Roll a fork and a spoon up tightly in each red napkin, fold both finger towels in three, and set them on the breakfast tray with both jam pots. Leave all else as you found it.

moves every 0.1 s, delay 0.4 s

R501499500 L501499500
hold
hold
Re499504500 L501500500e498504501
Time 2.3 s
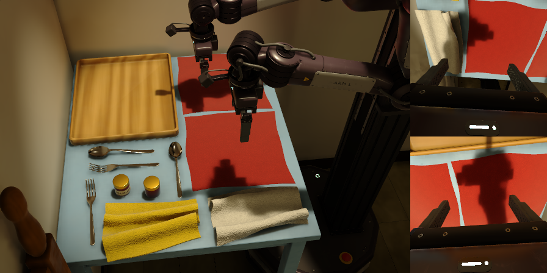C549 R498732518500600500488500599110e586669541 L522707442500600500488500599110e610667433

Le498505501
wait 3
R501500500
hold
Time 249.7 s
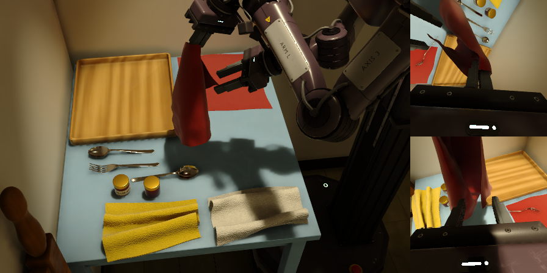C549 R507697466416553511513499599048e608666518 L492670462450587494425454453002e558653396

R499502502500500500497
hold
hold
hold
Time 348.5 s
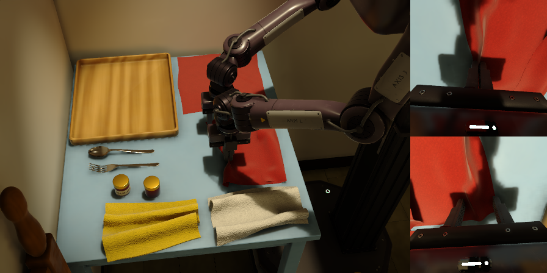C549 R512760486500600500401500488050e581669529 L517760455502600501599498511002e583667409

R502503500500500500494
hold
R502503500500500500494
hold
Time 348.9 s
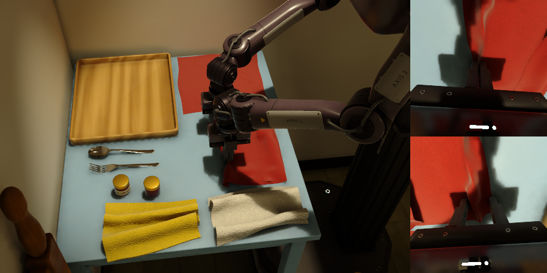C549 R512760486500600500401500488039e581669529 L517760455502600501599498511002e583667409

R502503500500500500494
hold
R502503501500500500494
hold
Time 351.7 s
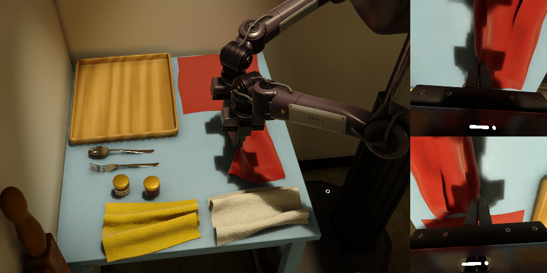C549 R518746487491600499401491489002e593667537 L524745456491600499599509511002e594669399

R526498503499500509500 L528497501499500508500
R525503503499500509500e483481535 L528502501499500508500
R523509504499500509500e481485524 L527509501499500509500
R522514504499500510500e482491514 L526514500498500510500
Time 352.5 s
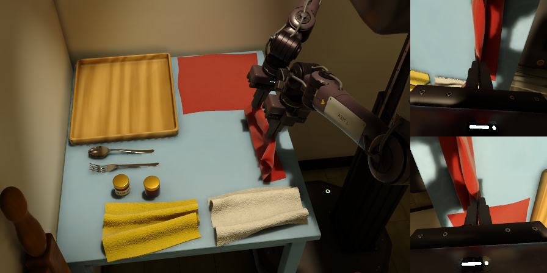C549 R539740488470595496405470489002e592654565 L547739458469595497595531511002e586660376

R510520504500501509500 L512521498499500508500
R507516504501501507500 L507517498499500507500
R504510503501500505500 L504512498498500505500
R500505503
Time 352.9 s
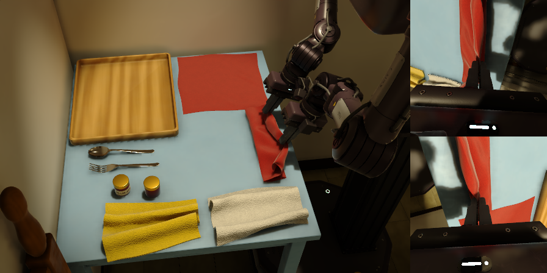C549 R546747489458591494410458490002e590655565 L555746459458591495590542511002e571658383

hold
hold
hold
R499501503501501502500 L502501497499500501500
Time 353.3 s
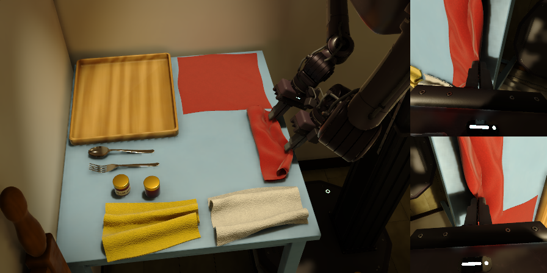C549 R551755490449585493415448490002e592657561 L559754459448585495585552510002e568659392

R500501503501501503500 L505501497499500503500
R501502504501501505500 L508501497499500505500
R501503505501501506500 L509501496498500506500
R501502506501501507500 L509502495498500506500
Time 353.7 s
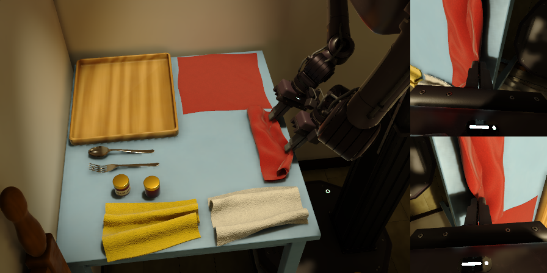C549 R551755490448585492416447490002e592657561 L560755459447585494584553510002e568660392

R500502506501501507500 L508502495498499506500e506505517
R499502506501501506500 L507502496498499505500e518510511
R499501506501501505500 L507501495498500504500e526512506
L505500494e518508502
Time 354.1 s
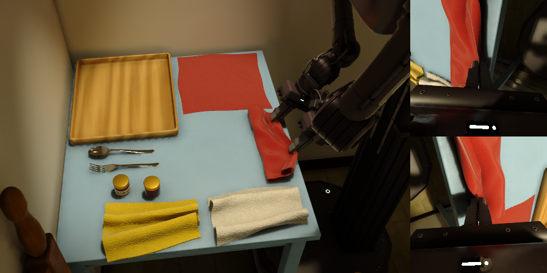C549 R552756490443582492419443491002e594658559 L563755459442582495581558510002e566660398

hold
hold
L501501495498499500500
hold
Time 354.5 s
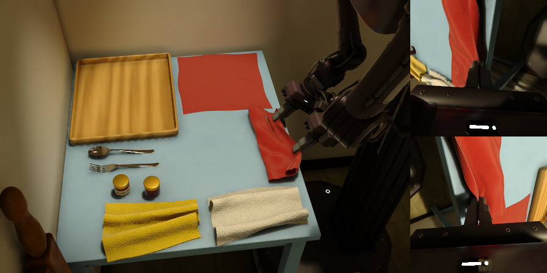C549 R554756490437577490423437491002e595659557 L565756459437577494577563509002e572663403

R496501507502502501520 L501500495498499500520
hold
hold
hold
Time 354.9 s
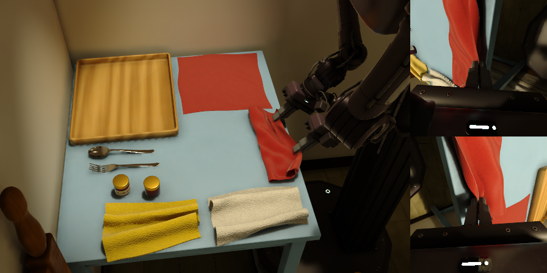C549 R554756490437577490423436491002e596659557 L565756458436577494576564509002e574664403

hold
hold
hold
hold
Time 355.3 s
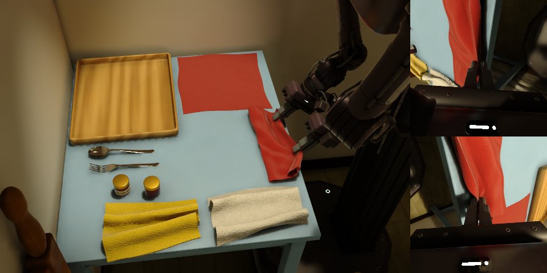C549 R553756491437577492424436491002e596659557 L566756457436577493576564509012e574664403

hold
hold
L501500500
hold
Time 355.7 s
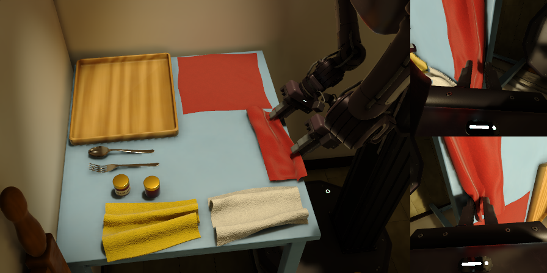C549 R553756491436577492424436491022e596659557 L566756457436577492576564509022e574664403

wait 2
R503499500 L503500499
R506499500 L506501498e507503500
R510499501 L510502497e510504500
R513499501 L512502496e509503501
R515499501 L514501496e507502502
R517500501 L515499496e509503501
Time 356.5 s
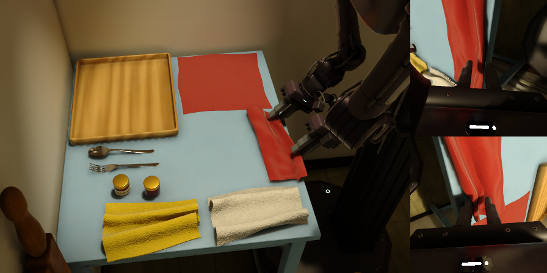C549 R553756491436577493424436491022e596659557 L566756457436577492576564509022e574664403

R519500501 L516498495500500498500e509503498
R519500502500500499500 L514497494500500497503e505501493
R515499502501500496500 L509494491501500495500
R509496502501500494507 L504489487501500493509
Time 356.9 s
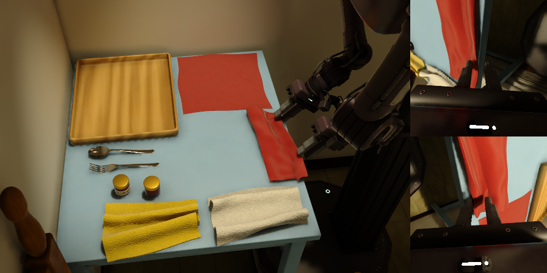C549 R558756492436577493424436491022e598659557 L571757456436577492576564509022e578665403

R502488505501500490500 L500484484501500490500
R497479507501500487513 L497480483501500488507
R494476507502500487500 L495480485501500489500
R495479506502500489500 L495483488502500491500e509488459
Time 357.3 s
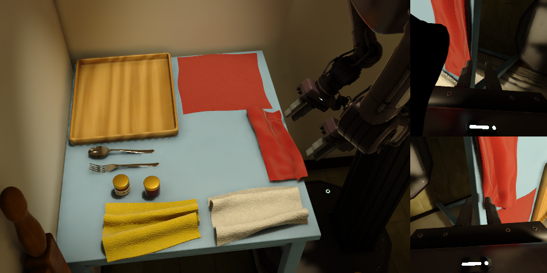C549 R566756493438579493422438491022e600658558 L576755453440580493579560509022e579666400

R497487504501500494500 L497490493e512494474
R500495501500500498500 L500497497500500499500e505498492
hold
hold
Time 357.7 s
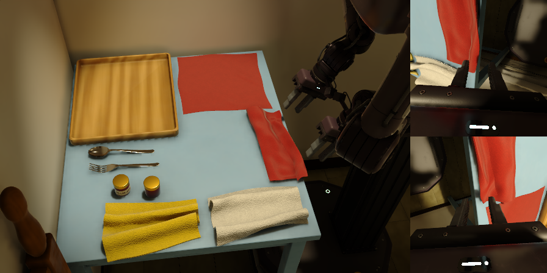C549 R566750495451587494414450490035e597653567 L576748447452588494587548510035e575660383

hold
hold
R501500500
L501501499
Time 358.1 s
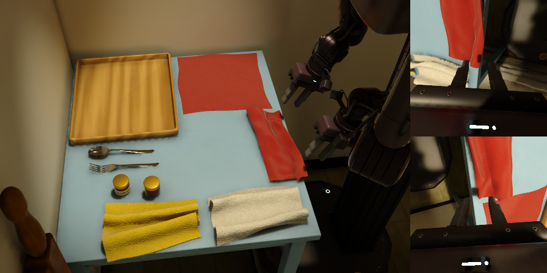C549 R564745496458591495410458490035e595650570 L574745445458591495590542510035e578658377

hold
hold
hold
R496501496500500497500 L497500499501500498503
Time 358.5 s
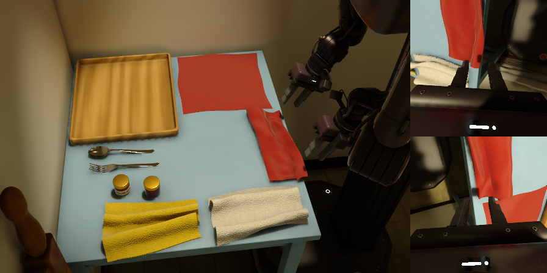C549 R564745497458591495410458490035e595650570 L574745445458591495590542510035e578658377

R491502492501500494505 L493500497501500495505
R485503489501500491500 L488501495501500492500
R481503488501500489508 L484502494501500491507
R478502491501500488500 L483502493502500490500
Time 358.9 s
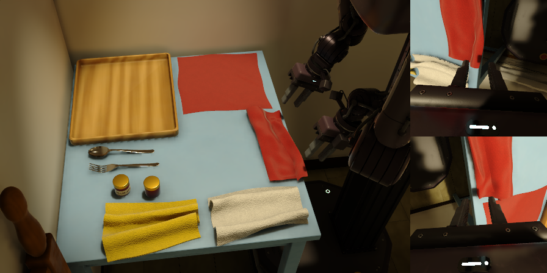C549 R564746497459591495410459490035e595650570 L574745445458591495590542510035e578658377

R476501495501500488500 L483502493502500490500
R474501499501500487500 L483503492501500490500
R474501503501499488500 L483504494501501490504
R481502508501499490500 L483505494501500491500
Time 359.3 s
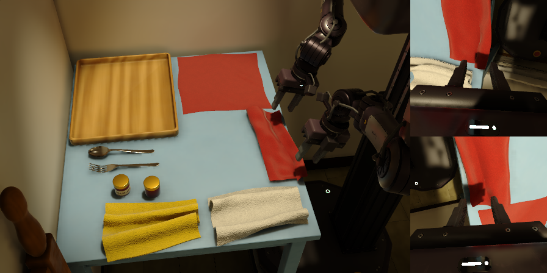C549 R557747492472596497405472489043e593651569 L568746443469595496594531511042e588655367

R487503511501500493503 L484506493501500491500
R493504513501500496500 L486505495501500492500
R497504514 L491504497501500495500
R499503509 L496502499500500498500
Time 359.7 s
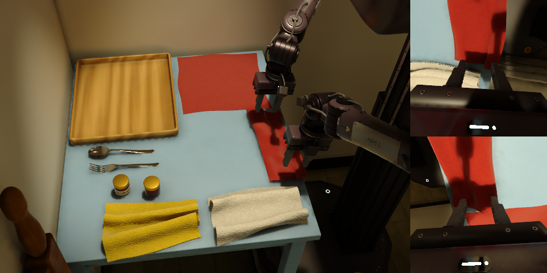C549 R545748492489599499401489489043e599657561 L560748440484599498598516511046e603656366

L499500499500500499500
hold
hold
L501500500
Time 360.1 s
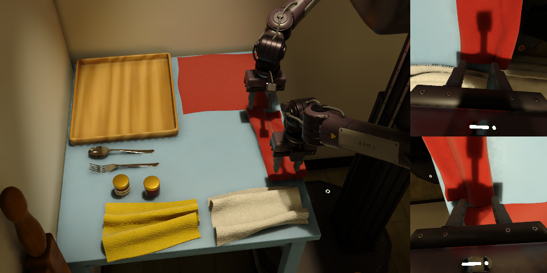C549 R542750498495600500401495489046e602659555 L555750438494600499599506512046e610661374

hold
hold
hold
R500504501499500501497 L500504500500500501500
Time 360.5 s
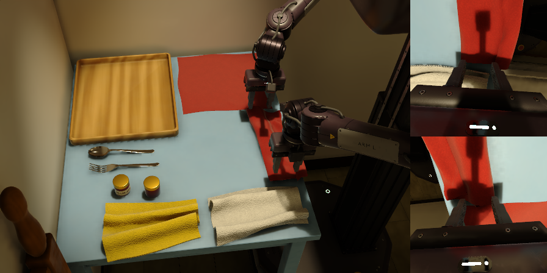C549 R542750498495600500401495488046e602659556 L555750438495600499599505511046e610661375

R499508502 L500508499
R499510502500500501500 L500510499500500501500
R500511501 L500511500
R500511501 L500511500500500501500
R500511500 L501509500
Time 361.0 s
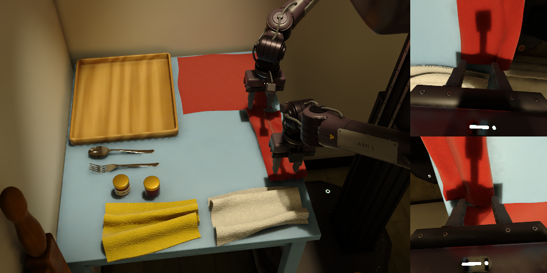C549 R542751498494600499401494488046e602659556 L555752438494600499599506511046e610661375

R502510499 L501508500
R501508500 L501507500
R501506500 L501506500
R501504499 L501504500500500500497
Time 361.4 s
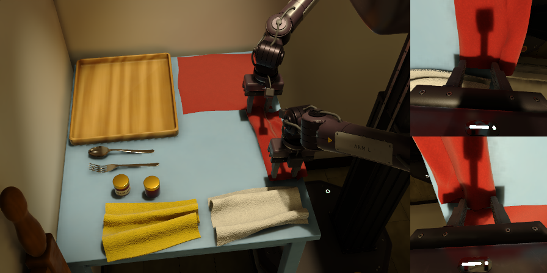C549 R541755499493600499401493489043e600659556 L554756438493600499599507512046e607661375

R501503500 L501502500
hold
hold
hold
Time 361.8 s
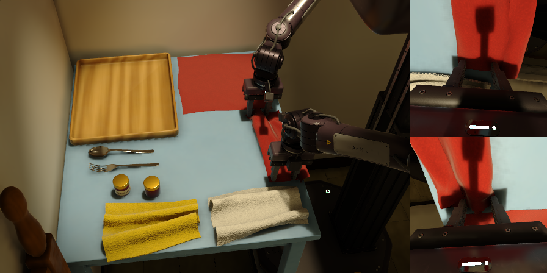C549 R541759499493600499401493488043e598660556 L554759437493600499599507511046e606662375

hold
hold
R501503500500500501496 L500502500500500501496
hold
R501503500500500501496 L500502499500500501496
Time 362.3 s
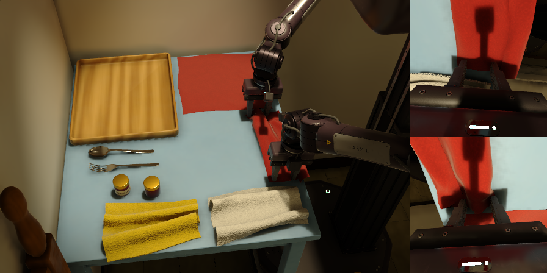C549 R541759499494600499401494488043e598660555 L555759438494600499599506511043e606662376

hold
R501503500500500501496 L500502499499500500496
hold
R501503500500501501496 L500502499500500501496
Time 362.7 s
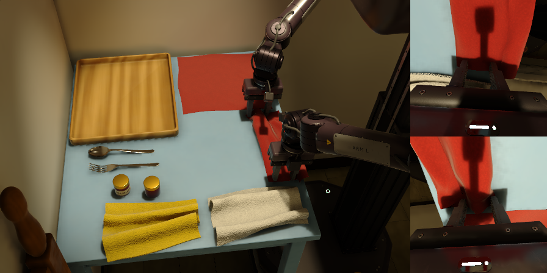C549 R541759499494600499401494488043e598660555 L555759438493600500599507511039e606662376

hold
R500503501500500500496 L500502499500499501496
hold
R500503501501500501496 L500502499500500500496
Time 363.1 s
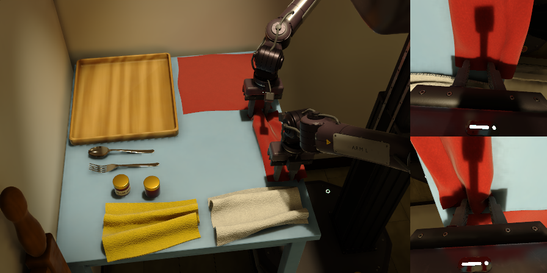C549 R541759498493600499401493488032e598660555 L555759438494600499599506511027e606662376

hold
R501502501500500501496 L500501499499500501496
hold
R500502500500501500496 L500501499500500500496
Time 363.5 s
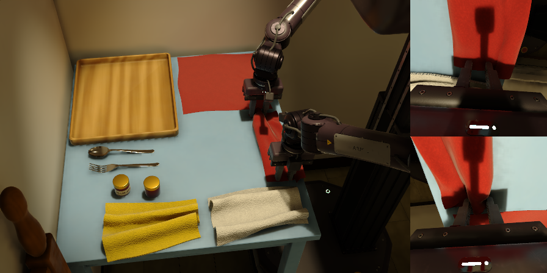C549 R541760498494600499401494488025e598660555 L555759438493600500599507512020e606662376

L500501499500500500500
R501502501501500501496 L500501499500500500497
R501502501
R501502501500500500496 L501501500500500501497
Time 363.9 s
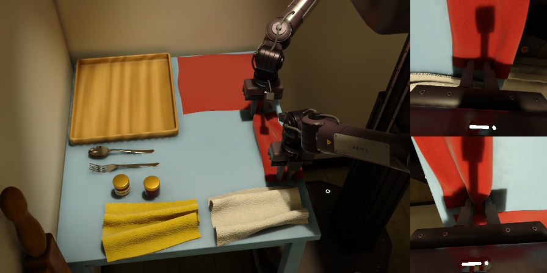C549 R541760498493600499401493488017e598660556 L555760438493600499599507511012e606662376

L501501500
R501502501500500500496
hold
R501502501501500500505
